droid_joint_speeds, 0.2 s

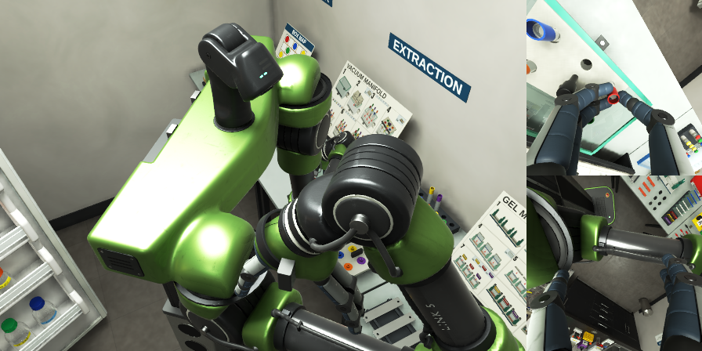R joints 13 92 124 9 105 -8, 210 -267 1637, 0 0 -100, 100 0 0, 126, tips 0 -75 146, 12 74 147, -12 74 147. L joints 81 2 92 -52 -95 -91, 31 625 918, -20 2 -98, -97 10 20, 4, tips 0 12 145, 12 -10 145, -12 -9 146. Torso joints 768. Base. Camera 290 -540 2148, -26 66 -71, 95 30 -7

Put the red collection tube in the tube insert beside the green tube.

[-0.01, 0.00, 0.00, -0.01, 0.00, 0.01, 0.00, 0.000, 0.000, 0.000, 0.000, 0.000, 0.000, 0.000, 0.000, 0.000, 0.02, -0.11, 0.10, 0.06, 0.38, -0.29, 1.00, 0.000, 0.000, 0.000, 0.000, 0.000, 0.000, 0.000, -0.005, 0.002, 0.000, 0.000, 0.000, 0.00]
